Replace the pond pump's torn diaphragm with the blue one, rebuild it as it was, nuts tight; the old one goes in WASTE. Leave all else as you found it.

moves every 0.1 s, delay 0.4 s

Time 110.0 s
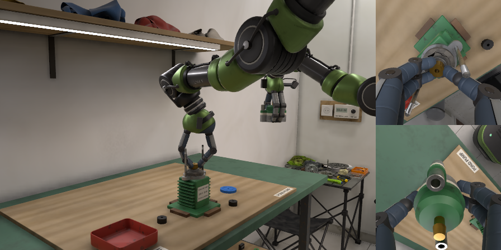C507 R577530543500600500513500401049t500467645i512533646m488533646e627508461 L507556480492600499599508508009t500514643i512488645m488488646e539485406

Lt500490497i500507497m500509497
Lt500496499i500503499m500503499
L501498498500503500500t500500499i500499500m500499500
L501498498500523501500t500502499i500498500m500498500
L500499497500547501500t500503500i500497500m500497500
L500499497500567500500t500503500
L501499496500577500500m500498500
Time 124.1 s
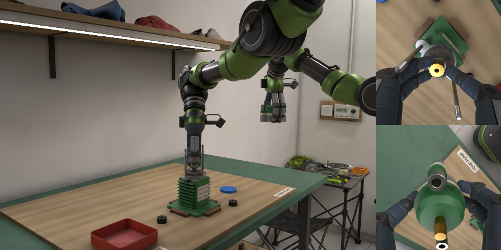C507 R577530543500600500513500401049t500467645i512534646m488533646e627508461 L506556479500600507500507400016t500518645i512484646m488484646e542474418

L502497498500424500500t500475486
L502497499500420500500t500476487i500518492
L502497499500418500500
L501497499500418499500
L501496499501422499500
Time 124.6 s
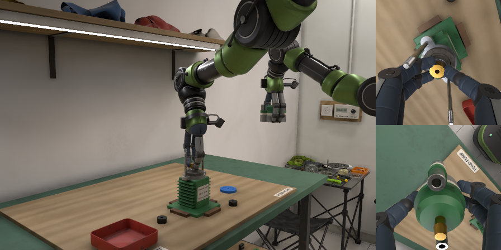C507 R577530543500600500513500401049t500467645i512534646m488533646e627508461 L506556479496600507543507410009t500514643i512488645m488488645e538468419

L501496499501442498500
L501496499501465499500
L501497498501484499500
L501497498
hold
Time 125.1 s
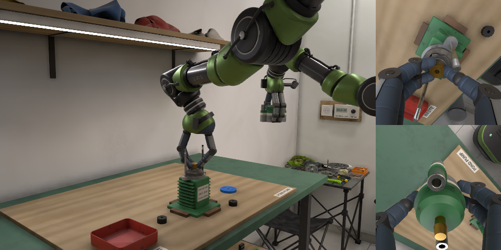C507 R577530543500600500513500401049t500467645i512534646m488533646e627508461 L507556480492600499599508492009t500514643i512488645m488488645e539483408

Lt500477489m500518492
Lt500483492i500514494m500514494
Lt500494497i500505498m500505498
L501497498500503500500t500501500i500499500m500499500
L500497497500523500500t500502500i500498500m500498500
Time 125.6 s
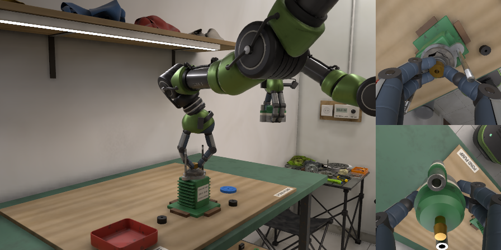C507 R577530543500600500513500401049t500467645i512534646m488533646e627508461 L507556480493600499599507513009t500514643i512488645m488488645e539486405

L500498497500547499500t500503500i500497500m500497500
L500498497500567499500
L501498497500576499500
L502498496499580499500
L502498495499581499500
L501497495499581499500e511480518
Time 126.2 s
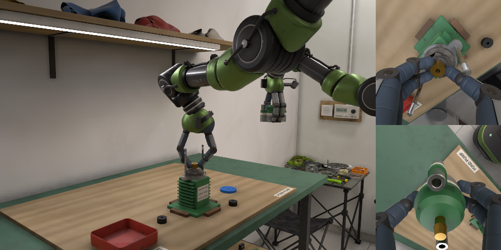C507 R577530543500600500513500401049t500467645i512534646m488533646e627508461 L506556480493600501597507478017t500519644i512484646m488485646e537479411

L501497494499578499500t500498499e519514501
L501496494499558500500e519526493
L502497494499535500500e513520493
hold
Lt500500501i500497500m500497500
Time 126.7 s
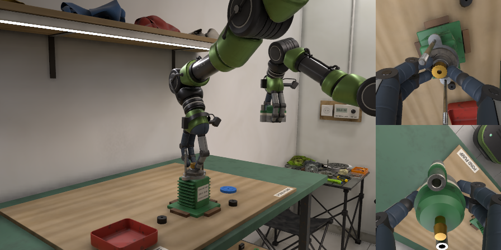C507 R577530543500600500513500401049t500467645i512534646m488533646e627508461 L506556480498600507530507405019t500520644i512484646m488484646e539467421

Lt500502501i500496500m500496500
Lt500502501
Lt500501502i500502501m500502501
Lt500499502
L501499497501500501500t500497501m500504501
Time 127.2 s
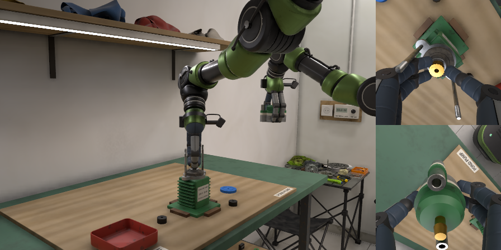C507 R577530543500600500513500401049t500467645i512534646m488533646e627508461 L506556479500600506500506400020t500519644i512482646m488482646e542473418

Lt500495500i500504500m500504500
L501499497501497500500t500492497i500507498m500507498
L501499497501479500500t500482492i500514494m500514494
L501498498501456500500t500483492i500513495m500514494
L502498498500436500500t500485494
L502497499500425500500t500487495i500509497m500510496
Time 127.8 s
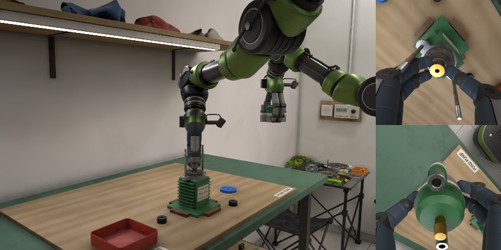C507 R577530543500600500513500401049t500467645i512534646m488533646e627508461 L506556479499600507500507400015t500517645i512485647m488485647e543474418

L502497499500420499500t500485494i500510496m500511496
L502497499500418499500t500483492i500512495m500512495
L501497499500418499500m500513495
L501497499500420499500t500484493i500511496
L501497499501439499500m500512495
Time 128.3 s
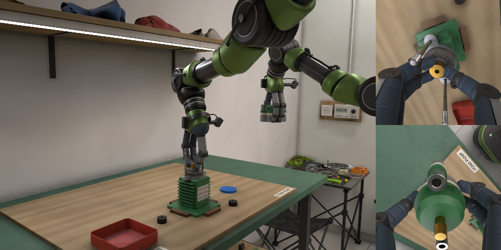C507 R577530543500600500513500401049t500467645i512534646m488533646e627508461 L506556479495600506559508420010t500515644i512488645m488488646e538471417

L501497499501462499500
hold
Lt500487495i500510496m500510496
Lt500491497i500507498m500507498
hold
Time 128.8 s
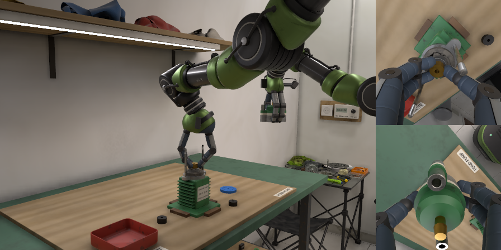C507 R577530543500600500513500401049t500467645i512534646m488533646e627508461 L507556480492600498600508504010t500514644i512488646m488488646e539485406

Lt500493497i500505498m500506498
Lt500497499i500502499m500503499
L501498498500502500500t500501500i500500499m500500499
L500498497500521500500t500502500i500498500m500498500
L500499497500545500500t500503500i500497500m500497500
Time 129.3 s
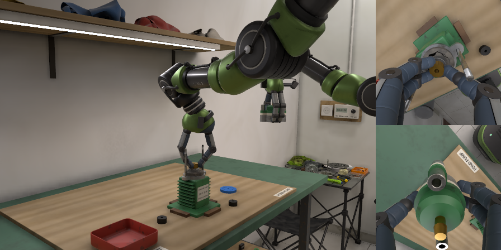C507 R577530543500600500513500401049t500467645i512534646m488533646e627508461 L507556480493600498599507513011t500515645i512487646m488487647e539486405

L500499496500565500500t500503500i500496500m500496500
L501499496500576500500t500503500
L501498496499580499500
L502497496499581499500t500501499
L502496495499582499500t500501500i500498500m500498500
L502497494499579499500t500499500m500498500
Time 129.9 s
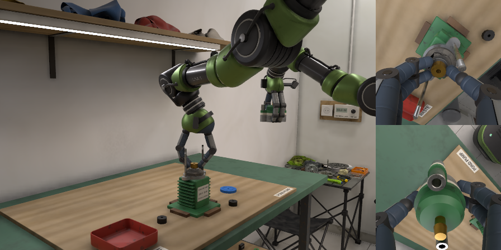C507 R577530543500600500513500401049t500467645i512534646m488533646e627508461 L506556480492600503592508461020t500520645i512483646m488483646e537477412

L501497494499560500500
L501497494499537500500t500500501i500499500
L501498495t500501500i500499500m500499500
Lt500501500
Lm500499500
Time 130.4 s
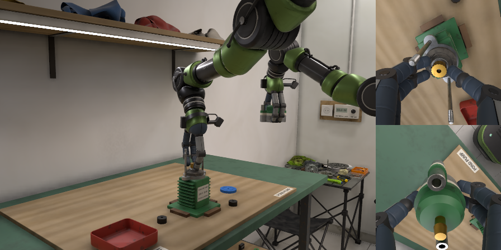C507 R577530543500600500513500401049t500467645i512534646m488533646e627508461 L506556480499600508514508401023t500521645i512480646m488480646e541473418

hold
Lt500497500i500503500m500503500
Lt500496500i500504500m500505500
L501498498t500496500i500504500
L501499498500499500500t500496500i500504500m500505500
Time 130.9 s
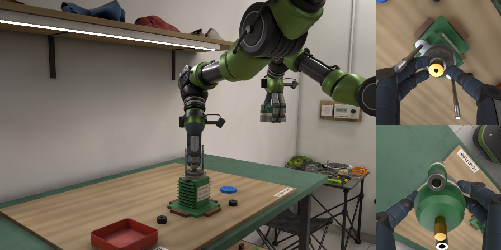C507 R577530543500600500513500401049t500467645i512534646m488533646e627508461 L506556479500600507499507400025t500522645i512480646m488479646e543475417

L501499498500496500500t500497499i500502499m500503499
L501499498500478500500t500485494i500511496m500512496
L502499498500456500500t500481491i500514494m500515494
L502498499500436500500i500513495
L502497499500425500500t500481491i500514495m500513494
L502497499500420500500t500479489i500515494m500515493
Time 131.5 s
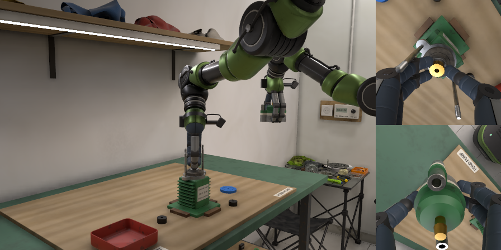C507 R577530543500600500513500401049t500467645i512534646m488533646e627508461 L506556479500600507502507400014t500516645i512485646m488485646e542473418

L502497499500419499500t500477488i500516493m500516493
L501497500501418499500i500515493m500515493
L501497500501421499500
L501497499501439499500t500478489
L501497499501462499500
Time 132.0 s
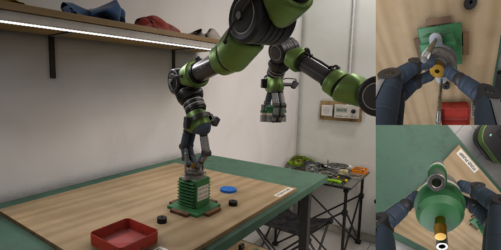C507 R577530543500600500513500401049t500467645i512534646m488533646e627508461 L506556479493600504575508434009t500514644i512488645m488488645e537473416

hold
Lt500483492i500512495m500512495
Lt500486494i500510496m500509496
hold
Lt500488495i500508497m500508497
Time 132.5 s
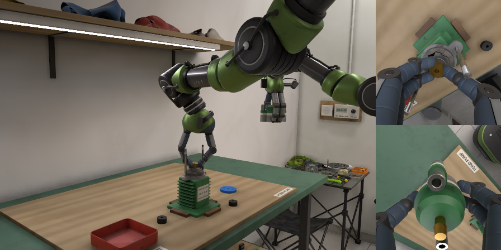C507 R577530543500600500513500401049t500467645i512534646m488533646e627508461 L507556480493600498599507510009t500514644i512487645m488488645e539485406

Lt500496499i500503499m500503499
L500497498500502500500t500501500i500499500m500499500
L500498498500521499500t500502500i500498500m500499500
L500498497500545499500t500503500i500497500m500497500
L500499497500565499500
L501499497500576499500i500498500
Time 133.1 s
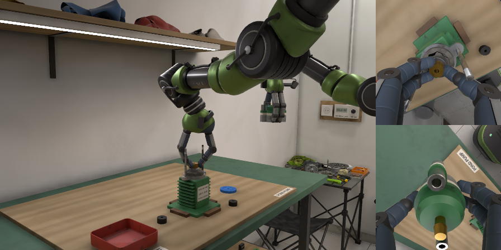C507 R577530543500600500513500401049t500467645i512534646m488533646e627508461 L507556480493600499599507513011t500515644i512486645m488487646e539486405

L501498496499579499500t500500499
L502497495499581499500
L502496494499582499500e511480519
L502496494499580500500t500498499
L501497494499561500500t500497499
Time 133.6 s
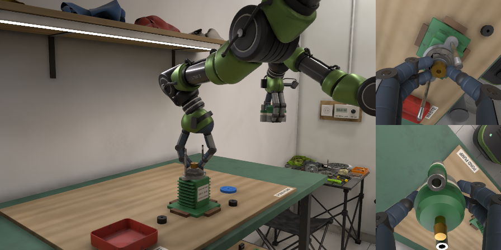C507 R577530543500600500513500401049t500467645i512534646m488533646e627508461 L506556480493600503587507451019t500520645i512483646m488484646e536471417

hold
hold
L502499496499506500500
Lt500501501i500498500m500497500
Lt500502501m500496500
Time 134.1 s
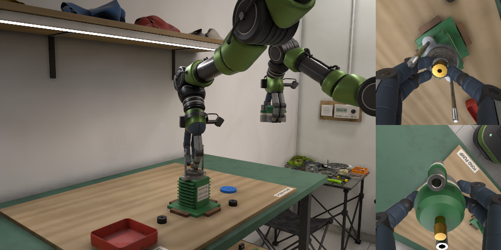C507 R577530543500600500513500401049t500467645i512534646m488533646e627508461 L506556480499600507508507401019t500519644i512483646m488484646e542472419

L501498497t500503502i500497501
Lt500500502i500501501m500502501
L501498497501499500500t500497501i500503501
Lt500495500i500504500m500504500
L500498497502499500500t500494500i500505500m500505500
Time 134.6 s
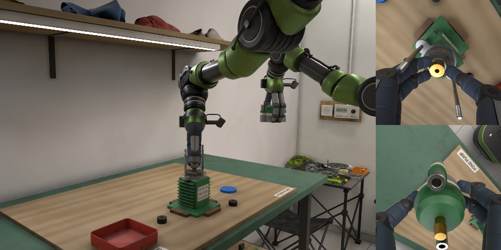C507 R577530543500600500513500401049t500467645i512534646m488533646e627508461 L506556479500600506499506400021t500519644i512481646m488481646e542472419

L500498497501499500500t500495500i500505500m500505500
Lt500500499i500505500m500505500
L501499497500496500500t500496498i500502499m500502499
L501499498500479500500t500490496i500506497m500506497
L502499498500456500500t500485494i500509496m500509496
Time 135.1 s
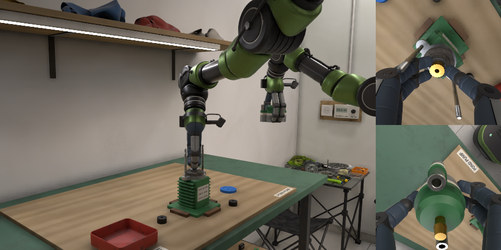C507 R577530543500600500513500401049t500467645i512534646m488533646e627508461 L506556479500600507500507400015t500516646i512485647m488485647e542474418

L502498498501437500500t500484494i500511496m500511496
L502498499500425500500i500510496m500509496
L502497499499421499500
L501497499498419497500
L501497500499418495500
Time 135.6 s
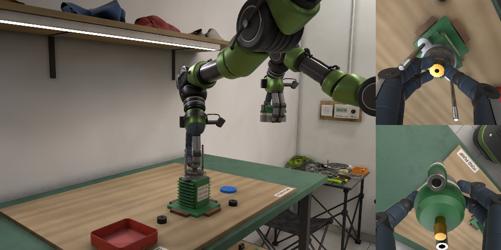C507 R577530543500600500513500401049t500467645i512534646m488533646e627508461 L506556479498600507524507403011t500515645i512487646m488487646e539469419

L500497499499420494500
L500495499500439494500
L501494498500462496500
L501494498
hold
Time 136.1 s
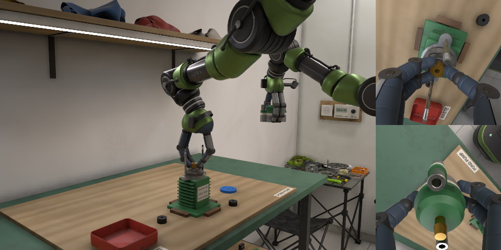C507 R577530543500600500513500401049t500467645i512534646m488533646e627508461 L506556480495600501595505471010t500515645i512487646m488488646e536478411

hold
hold
hold
L500487498501498500500
L500474498501495500500t500488495i500510497m500509497
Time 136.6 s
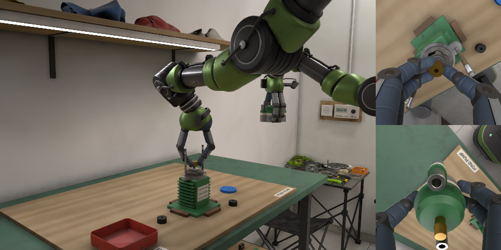C507 R577530543500600500513500401049t500467645i512534646m488533646e627508461 L507555480499600499599501513010t500514645i512486646m488487646e537484406

L500455499500491499500t500490496i500509497m500508498
L501440497500487499500m500507498
L502430491502482500500t500491497i500509497
L503427481503477501500t500492497i500508497
L505438462503471501500m500507498
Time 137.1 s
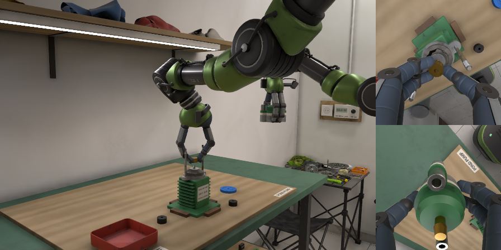C507 R577530543500600500513500401049t500467645i512534646m488533646e627508461 L506549480499600500598501518010t500514645i512486646m488486646e538486404

L507453445502465500500m500506498
L510475431500462499500t500492497
L511496425499462498500
L510522432498466497500
L508544444498473497500
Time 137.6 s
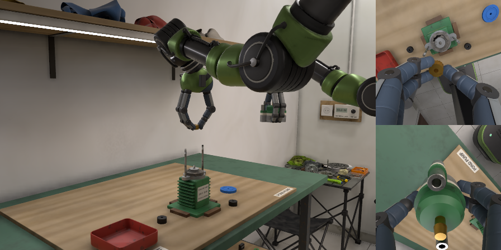C507 R577530543500600500513500401049t500467645i512534646m488533646e627508461 L507525472498600502589501546011t500514645i512486646m488486647e541495395

L505561464498482498500
L503572480
L501577491
L501580495
L501581497
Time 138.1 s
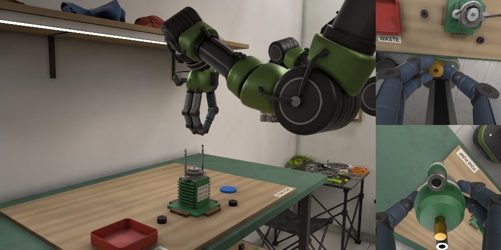C507 R577530543500600500513500401049t500467645i512534646m488533646e627508461 L510532449500600500562500578011t500514645i512486646m488486647e552509374

L501580497
L501576498
L501570498
L501556499
L501542499
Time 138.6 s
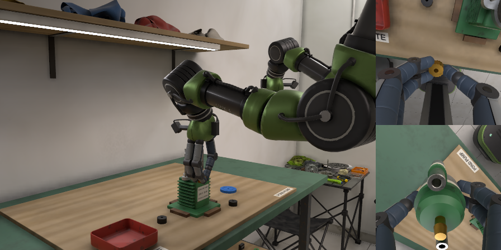C507 R577530543500600500513500401049t500467645i512534646m488533646e626508461 L510562447501600499559500581011t500514645i512486646m488486647e557511368

L501524499
L501512498
hold
hold
hold
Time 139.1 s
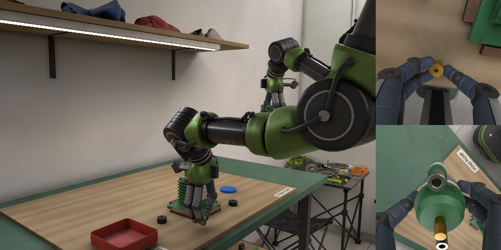C507 R577530543500600500513500401049t500467645i512534646m488533646e626508461 L510584447501600499559500581011t500514645i512486646m488486647e556511369

hold
hold
hold
L500500501t500493497
hold
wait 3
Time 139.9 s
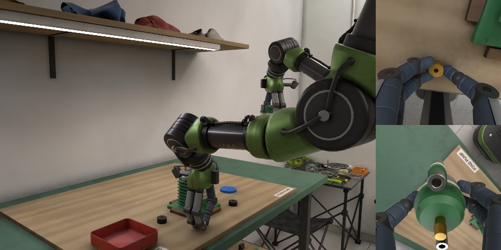C507 R577530543500600500513500401049t500467645i512534646m488533646e626508461 L510585446500600499559500581011t500514645i512486646m488486647e556511369

Lt500496499i500504499m500503499
L501497499500499500500t500500501i500501500m500501500
L501488499t500502500i500498500m500498500
L501478499t500502500i500497500m500497500
L500470499t500503499i500496500m500496500
L500469499t500508500i500492500m500492500
